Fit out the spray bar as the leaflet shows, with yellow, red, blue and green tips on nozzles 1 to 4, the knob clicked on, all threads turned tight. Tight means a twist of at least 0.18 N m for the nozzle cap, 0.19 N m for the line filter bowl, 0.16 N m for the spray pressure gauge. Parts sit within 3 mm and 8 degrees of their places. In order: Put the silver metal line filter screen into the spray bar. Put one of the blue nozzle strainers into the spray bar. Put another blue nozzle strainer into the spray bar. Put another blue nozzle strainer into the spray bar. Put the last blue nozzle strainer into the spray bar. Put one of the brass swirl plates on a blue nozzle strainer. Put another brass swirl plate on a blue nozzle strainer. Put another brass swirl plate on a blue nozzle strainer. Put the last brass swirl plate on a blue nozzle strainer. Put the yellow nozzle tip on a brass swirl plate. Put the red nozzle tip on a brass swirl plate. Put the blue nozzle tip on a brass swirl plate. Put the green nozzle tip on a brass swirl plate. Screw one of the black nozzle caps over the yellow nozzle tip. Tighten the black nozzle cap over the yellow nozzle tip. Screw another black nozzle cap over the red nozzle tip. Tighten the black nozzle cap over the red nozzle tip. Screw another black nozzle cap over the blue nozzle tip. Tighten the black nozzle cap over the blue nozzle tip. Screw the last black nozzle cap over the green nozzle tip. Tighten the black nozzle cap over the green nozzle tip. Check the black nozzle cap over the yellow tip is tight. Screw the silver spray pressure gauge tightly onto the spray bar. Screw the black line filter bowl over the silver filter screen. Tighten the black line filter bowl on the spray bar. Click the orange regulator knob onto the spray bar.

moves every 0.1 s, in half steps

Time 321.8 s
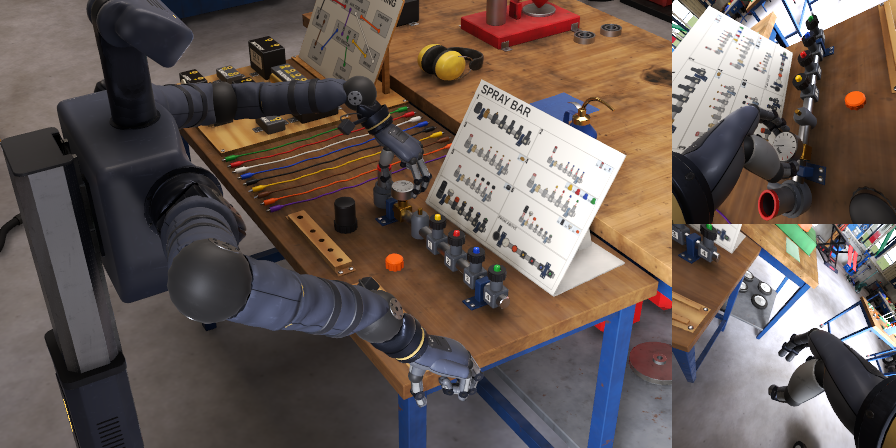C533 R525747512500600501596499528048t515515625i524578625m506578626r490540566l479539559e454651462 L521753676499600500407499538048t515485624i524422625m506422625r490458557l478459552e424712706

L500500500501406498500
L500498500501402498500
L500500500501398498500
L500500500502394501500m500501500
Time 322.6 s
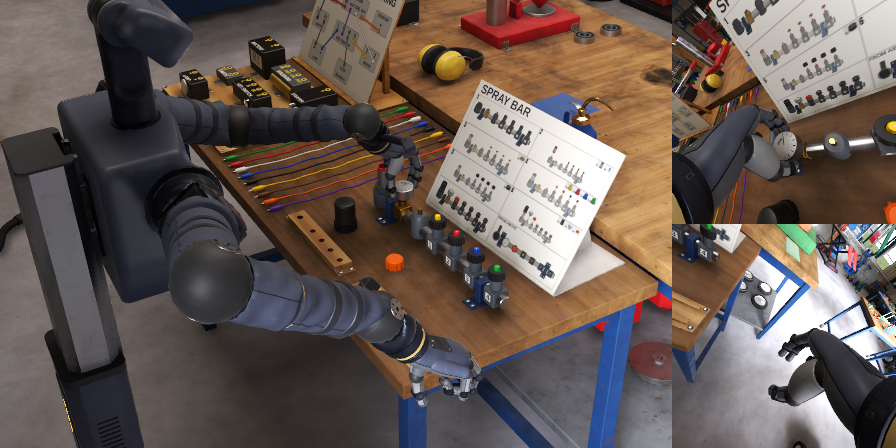C533 R526747512500600501596500528048t515515625i524578625m506578626r490540566l479539559e454651462 L521753676500600500433500426046t515483625i524422625m507421625r490460565l479461559e433722695

Lt501495499i499504499m499504499r500500501
L499500502500502500500t501488498i499507499m499508498r500500497l501499498
Lt501482497i499509499m499509498
Lm500507499r500500497l501500497
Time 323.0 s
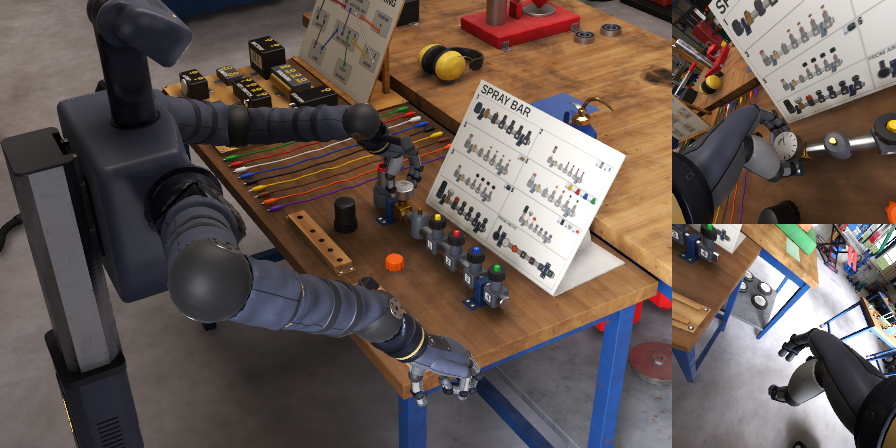C533 R526747512500600501596499528048t515515625i524578625m506578626r490540566l479539559e454651462 L521753676500600500432500427044t515482624i524424625m506424625r490460563l479461557e433722695

L498500499500526500500t500482497i499508499m500507499r500500497l500500498
L497500501500570500500r500500497l500500498
L499500502499600502500m500508498r500500497l500500498
L499500502500608500500r500500497l500499498
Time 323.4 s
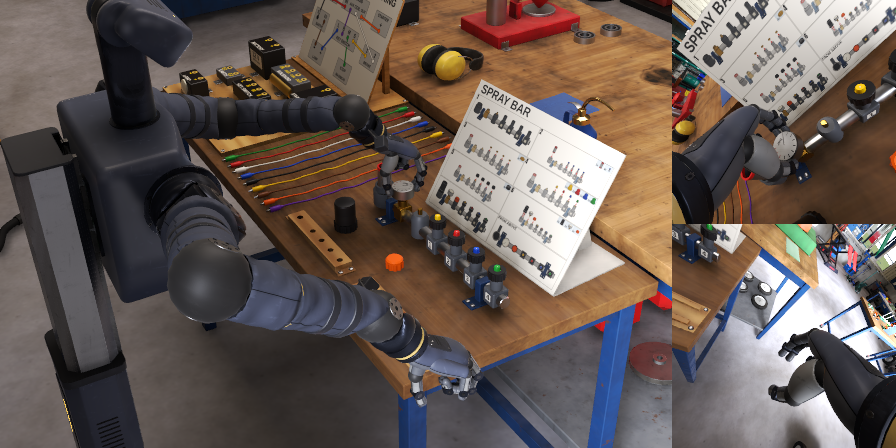C533 R525747513500600501596499528048t515515625i524578625m506578626r490540566l479539559e454651462 L521753676499600500407499463043t515482624i524423625m506423625r490460560l479461555e426720701

L500500500498604499500e465462539
L500500500498596499500r500499498l500499498
L500500500498592499500
L500500500498592499500
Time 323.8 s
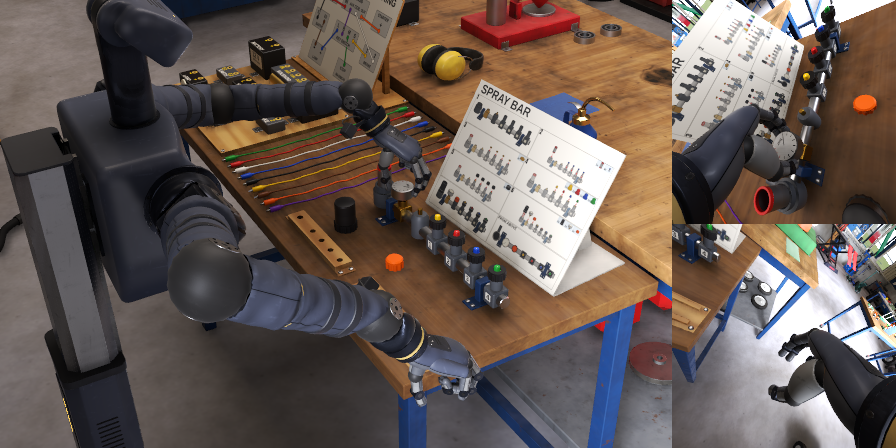C533 R525747513500600501596499528048t515515625i524578625m506578626r490540566l479539559e454651462 L521753676500600500409499542043t515482624i523423625m506423625r490459558l479459552e423713706

L500500500498592499500r499499499l500499499
L500500500500596500500
L500500500500602500500
L500500500500606500500r500499499
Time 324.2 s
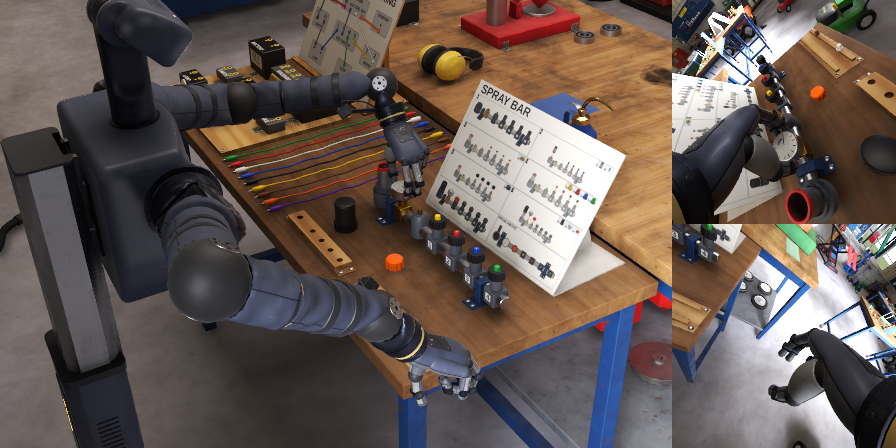C533 R525747513500600501596499528048t515515625i524578625m506578626r490540566l479539559e454651462 L521753677500600500460500592043t515482624i523423625m506423625r490458557l478458551e434711700

L501500498500606500500e595454431
L499500497500590500500t500489498i500506499m501505499
L499500497500548500500t500497500i500501500m500501500
L499500497502498501500t500501500i500499500m500499500r500501501
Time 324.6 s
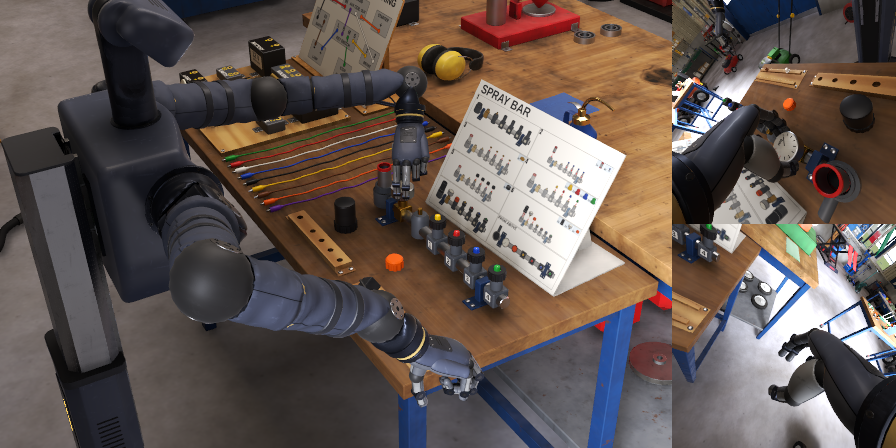C533 R526747512500600501596500528048t515515625i524578625m506578626r490540566l479539559e454651462 L521753676500600499508501600045t515484625i524424625m506424625r490457556l478458551e450703688

L498500499502444501500t500501500i500497500m500497500e444524553
L499502502502408501500t500499500
L497502503500394500500i500499500m499500500
L497498501501392498500m500501500
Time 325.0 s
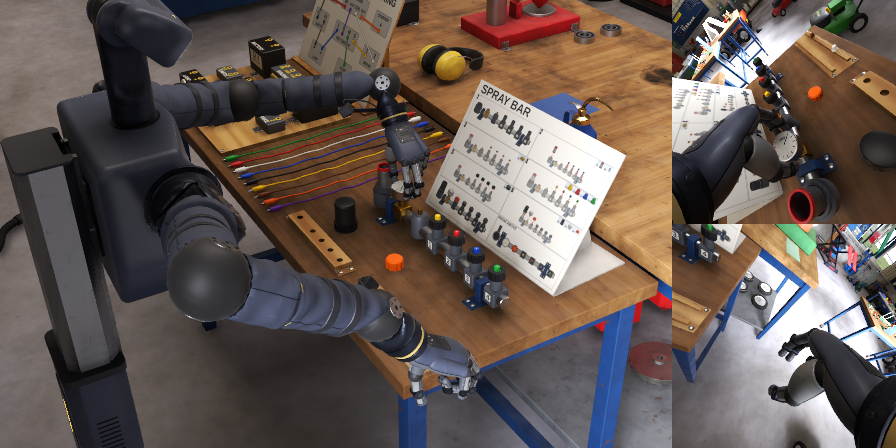C533 R525747513500600501596499528048t515515625i524578625m506578626r490540566l479539559e454651462 L521753677499600500446499584048t514484625i524421625m505421625r490458557l478458551e436709700

L498498499501396498500i500501500m500501500
L499500497501402498500
L499502497499406497500m500501500e460536505
L500500500499406497500e478556484
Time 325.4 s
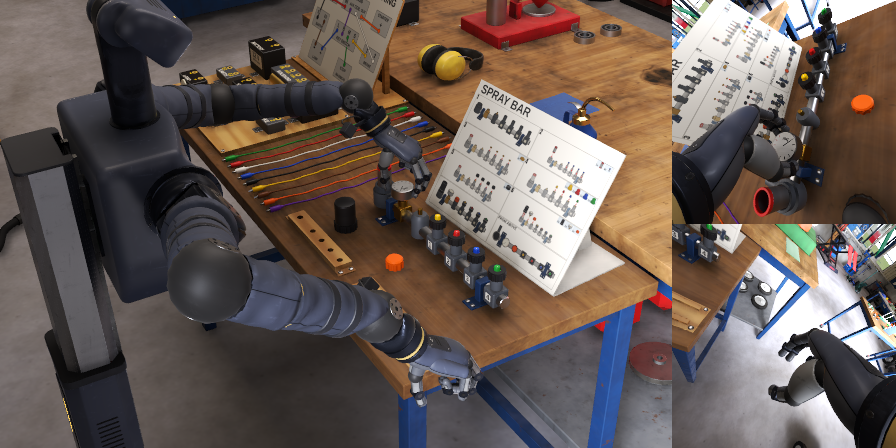C533 R525747512500600501596499528048t515515625i524578625m506578626r490540566l479539559e454651462 L521753676499600500407499536047t514484625i524422625m506421625r490458557l478458551e423713706

L499500502501400498500m500502500
L502498501502394501500
L500498500502390501500
L500500500502388501500i499501500
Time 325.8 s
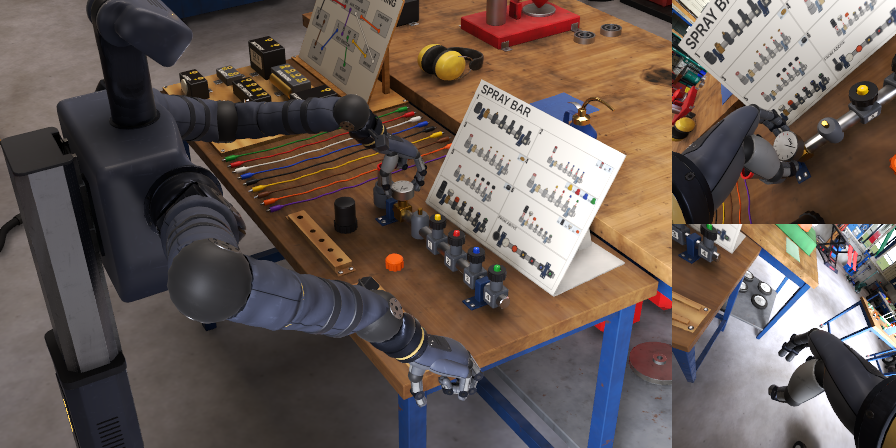C533 R525747512500600501596499528048t515515625i524578625m506578626r490540566l479539559e454651462 L521753676500600499413499451047t514484625i524422625m506422625r490458557l478458551e426721700

L500500500503406499500t501495500m501500500r500501509l501502508
L501500498502452501500
Lt501497499i500501500m500501499
Lt501492499i500504500m499506499r500500501l500500501
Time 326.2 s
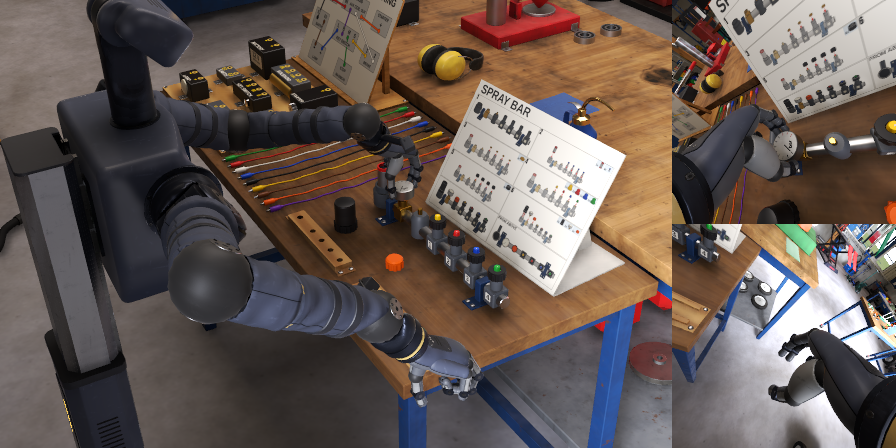C533 R526747512500600501596499528048t515515625i524578625m506578626r490540566l479539559e454651462 L521753676500600500432500426046t514483624i523422625m506422625r490460566l479461559e433724693

L499500502500502500500t502485497i500508499m499509498r500500497l500500497
Lt502483497i500509499m500509498
Lt502482497r500500497
L500500500502518501500t502478495i499510498m500510497r500500497l501499498
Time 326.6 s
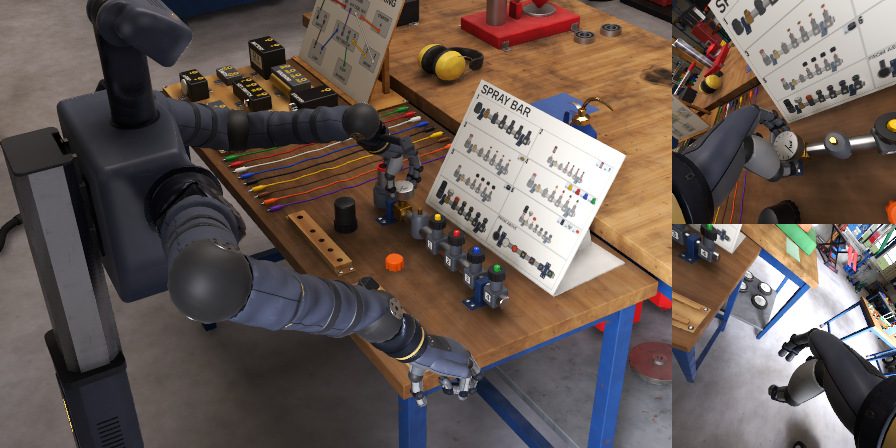C533 R526747513500600501596499528048t515515625i524578625m506578626r490540566l479539559e454651462 L521753676500600500432500427044t515482624i524423625m506424625r490460563l479461556e433724694

L500500500500560500500t502477495i499511499m500511498l501499498
L500500500500596500500t502476494i499511498r500500497l500499498
L498500499500608500500l500500498
L498500499498606499500m500512497r500499497l500500498e465466541
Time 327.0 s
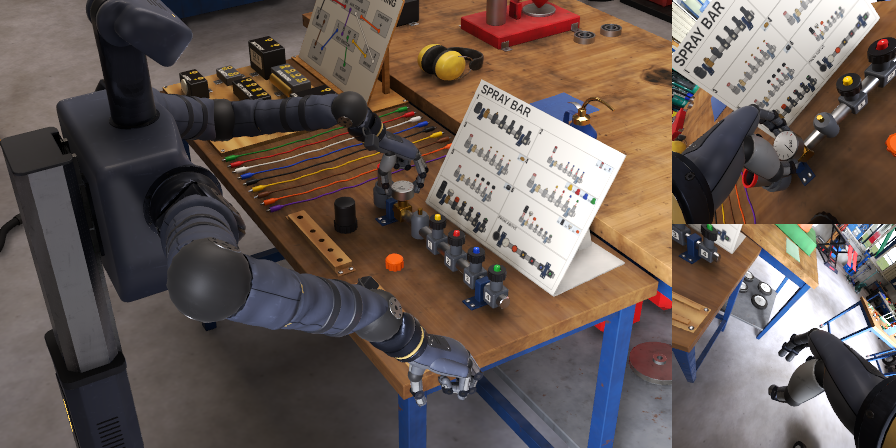C533 R525747513500600501596499528048t515515625i524578625m506578626r490540566l479539559e454651462 L521753676500600501401500488043t515481624i524423625m506424625r490460559l479460553e424721701

L501500498498600499500
L501500498498594499500
L499500496498582499500t499477495i499513498r500499499l500499499
L499498497500568500500
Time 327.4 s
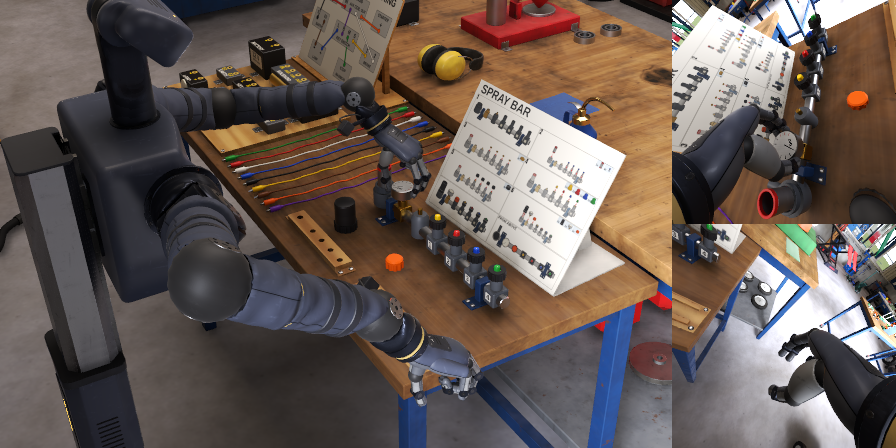C533 R525747513500600501596499528048t515515625i524578625m506578626r490540566l479539559e454651462 L521753676500600500413500549042t520481624i524424625m505424625r490458557l478459552e423715705

L501498498500550500500t494477495i499512498r499499499l500499499
L500498500498532499500
L498498499500524500500
L499500502502494501500t491476494i499510499r500499499
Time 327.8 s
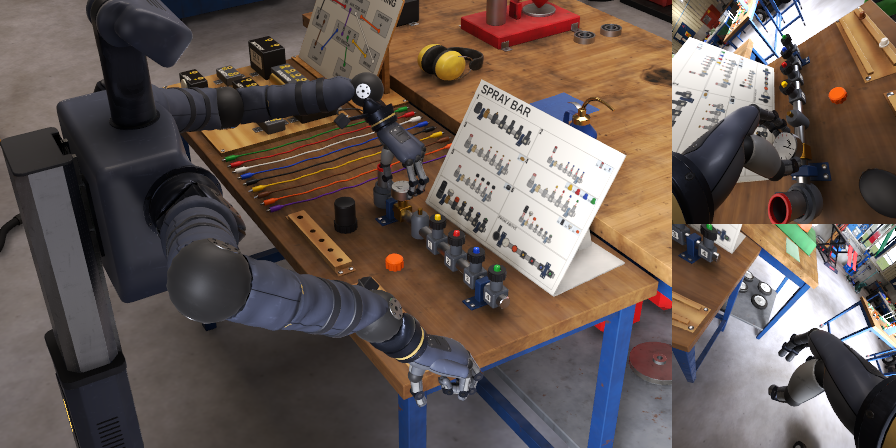C533 R525747512500600501596499528048t515515625i524578625m506578626r490540566l479539559e454651462 L521753676500600500426500567041t520481625i524425625m505424625r490458556l478458551e427715703

hold
hold
hold
hold
L503500503500518500500t493477494i499508498
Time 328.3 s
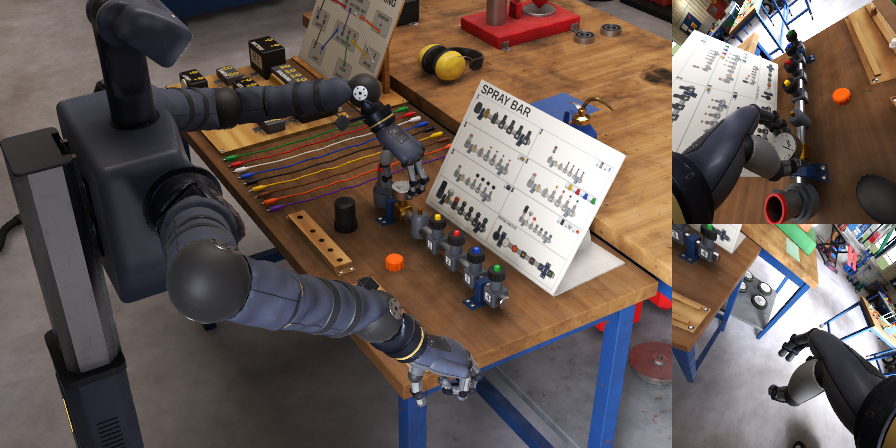C533 R525747512500600501596499528048t515515625i524578625m506578626r490540566l479539559e454651462 L520753676500600500421500562041t517481625i524426625m506424625r490457556l478458551e426715704

L502500505500538500500
L504500506500546500500
L503500503500546500500t490477494
L503500503501546498500
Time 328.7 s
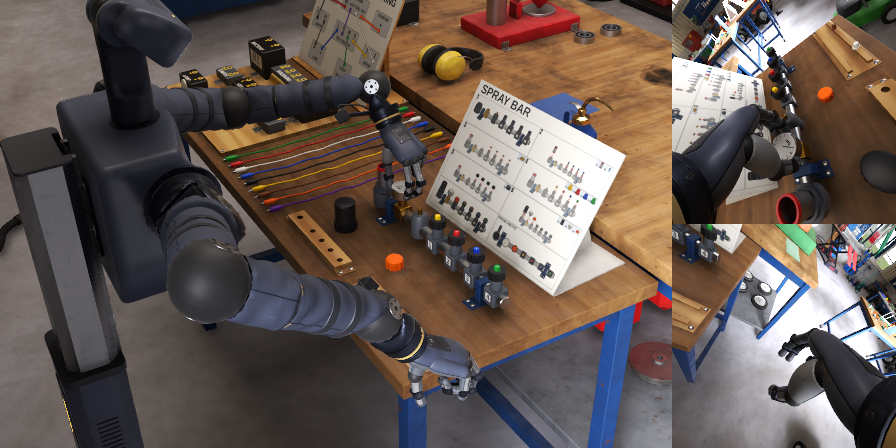C533 R525747512500600501596499528048t515515625i524578625m506578626r490540566l479539559e454651462 L520753676500600500439500580041t521481624i524426625m505424625r490457556l478458551e431714701

L505500504501544498500t486478494
L509500505500528500500
L511500506503512499500
L511500506503504499500m501513496
